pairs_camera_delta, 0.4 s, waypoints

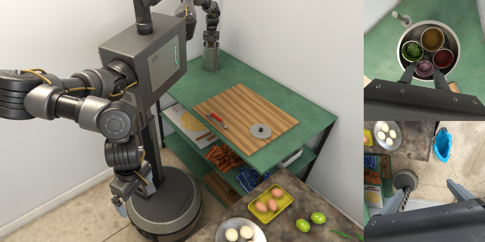R -131 220 783, 4 72 70, -52 61 -60, 110. L 206 -521 1926, 4 71 70, 99 9 -14, 43. Base. Camera 1163, -4 -72 -70

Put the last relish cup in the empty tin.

R: position x=+0 y=+1 z=+0 | L: position x=+0 y=+0 z=+0 rotation rx=-0.4 ry=+0.3 rz=-0.2 grip=+10 | base forward=+0 left=+0 turn_left=+0.0
